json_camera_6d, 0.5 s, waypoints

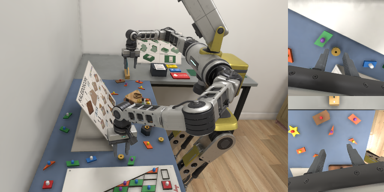R -93 -196 1389, -8 87 49, 94 -10 33, 56. L -95 236 864, -9 86 49, -94 9 -33, 38. Base. Camera 675, 9 -87 -49
{"right": {"position": [-0.093, -0.196, 1.389], "rotation": [-0.340, -0.487, 0.804, 0.937, -0.102, 0.335], "gripper": 0.056}, "left": {"position": [-0.095, 0.236, 0.864], "rotation": [0.326, 0.494, -0.806, -0.941, 0.088, -0.326], "gripper": 0.038}, "base": [0.000, 0.000, 0.000]}

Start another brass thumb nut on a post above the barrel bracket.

{"right": {"position": [-0.093, -0.196, 1.389], "rotation": [-0.340, -0.487, 0.805, 0.937, -0.102, 0.334], "gripper": 0.056}, "left": {"position": [-0.097, 0.254, 0.875], "rotation": [0.325, 0.494, -0.806, -0.941, 0.089, -0.326], "gripper": 0.038}, "base": [0.000, 0.000, 0.000]}
